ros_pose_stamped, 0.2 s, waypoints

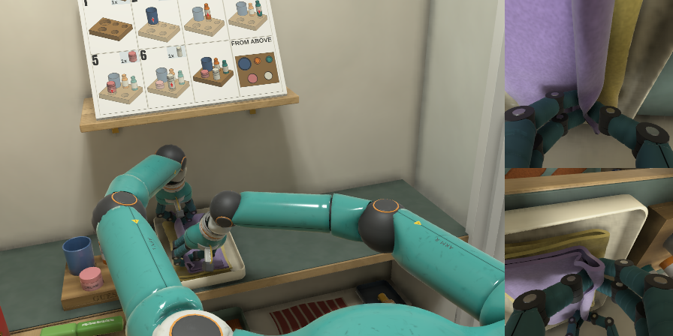R 584 313 47, 43 47 -77, -34 88 34, 0, tips 0 -2 142, 12 14 145, -12 12 147. L 776 368 44, 42 10 -90, -25 97 -1, 0, tips 0 6 143, 12 -13 145, -12 -10 146. Base. Camera -368 128 703, 91 2 -42, 0 -100 -6
right_pose: {position: {x: 0.5843, y: 0.3126, z: 0.0474}, orientation: {x: -0.120, y: 0.934, z: 0.216, w: 0.259}}
right_gripper: {position: 0.0000}
right_thumb: {thumb_x: 0.0000, thumb_y: -0.0020, thumb_z: 0.1421}
right_index: {index_x: 0.0115, index_y: 0.0139, index_z: 0.1445}
right_middle: {middle_x: -0.0115, middle_y: 0.0122, middle_z: 0.1472}
left_pose: {position: {x: 0.7757, y: 0.3678, z: 0.0444}, orientation: {x: -0.126, y: 0.967, z: 0.025, w: 0.221}}
left_gripper: {position: 0.0004}
left_thumb: {thumb_x: 0.0000, thumb_y: 0.0060, thumb_z: 0.1428}
left_index: {index_x: 0.0115, index_y: -0.0131, index_z: 0.1448}
left_middle: {middle_x: -0.0115, middle_y: -0.0099, middle_z: 0.1458}
base: {forward: 0.0000, left: 0.0000, turn_left: 0.000}

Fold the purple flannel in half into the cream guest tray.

right_pose: {position: {x: 0.5825, y: 0.3144, z: 0.0469}, orientation: {x: -0.120, y: 0.934, z: 0.216, w: 0.258}}
right_thumb: {thumb_x: 0.0000, thumb_y: 0.0105, thumb_z: 0.1346}
right_index: {index_x: 0.0115, index_y: 0.0045, index_z: 0.1405}
right_middle: {middle_x: -0.0115, middle_y: -0.0058, middle_z: 0.1385}
left_pose: {position: {x: 0.7756, y: 0.3685, z: 0.0449}, orientation: {x: -0.127, y: 0.967, z: 0.023, w: 0.221}}
left_gripper: {position: 0.0000}
left_thumb: {thumb_x: 0.0000, thumb_y: -0.0083, thumb_z: 0.1344}
left_index: {index_x: 0.0115, index_y: -0.0016, index_z: 0.1403}
left_middle: {middle_x: -0.0115, middle_y: 0.0038, middle_z: 0.1391}
base: {forward: 0.0002, left: -0.0002, turn_left: 0.000}
